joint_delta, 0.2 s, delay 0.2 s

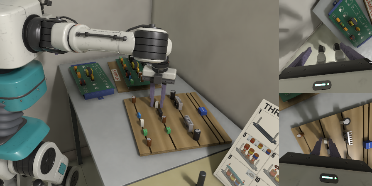R joints 65 108 -86 112 -91 68 4, 262 -538 34, 0 0 -100, 1 -100 0, 30. L joints 148 -1 -135 112 -30 47 -119, 345 22 176, 0 0 -100, 0 -100 0, 128. Torso joints 348. Base. Camera -607 -643 643, 82 17 -54, 23 -97 3

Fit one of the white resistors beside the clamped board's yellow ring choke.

R500501501501500502500470
